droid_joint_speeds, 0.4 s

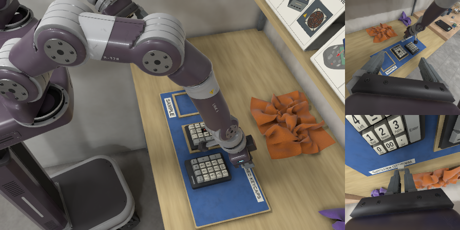R joints 32 51 32 72 -43 -5 35, 523 -459 904, 43 -19 -88, 40 92 0, 15. L joints -32 11 18 133 143 43 13, 369 -111 1161, 41 -74 -54, -87 -49 1, 94. Torso joints 830. Base. Camera 126 -725 1678, 29 54 -79, 88 -47 0

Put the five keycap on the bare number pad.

[-0.31, -0.99, 1.89, -1.45, 0.08, 0.75, 0.80, 0.88, -0.01, 0.04, -0.06, 0.02, 0.01, 0.00, 0.00, 0.00, -0.001, 0.000, 0.000, 0.000]
